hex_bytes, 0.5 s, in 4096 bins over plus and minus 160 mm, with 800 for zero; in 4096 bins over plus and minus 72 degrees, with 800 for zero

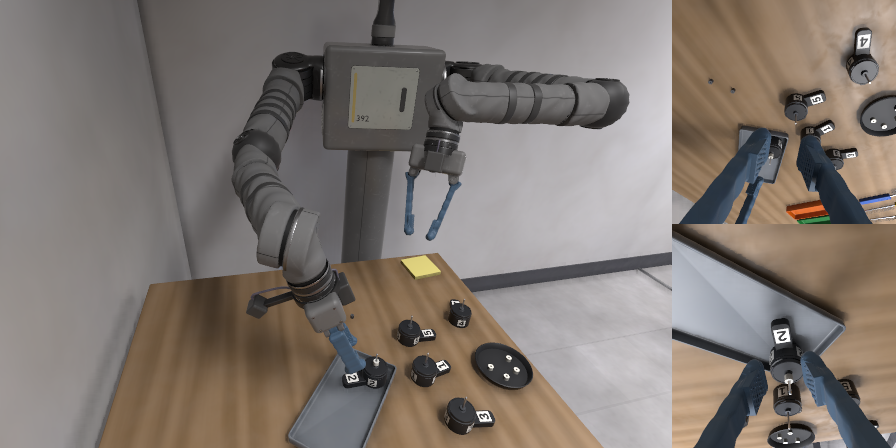R 43 476 412, 37 93 8, -23 0 97, 33. L 183 356 615, -15 93 -34, 91 0 -41, 26. Camera 560, 2 49 87, 100 -4 0

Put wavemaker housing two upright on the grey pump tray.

7AA7FF6DC800800800BC6800800800800800800CAD
